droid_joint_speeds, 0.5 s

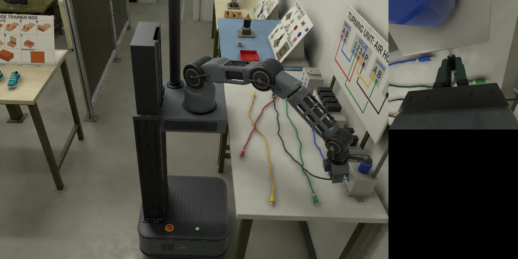R joints 37 65 57 12 48 -45, 586 -366 909, 24 0 -97, 1 -100 0, 13. Torso joints 568. Base. Camera 38 -1249 1843, 0 77 -63, 100 2 3

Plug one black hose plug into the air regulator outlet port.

[-0.03, 0.10, -0.19, -0.02, 0.08, 0.05, 1.00, 0.000, 0.000, 0.000, 0.000]
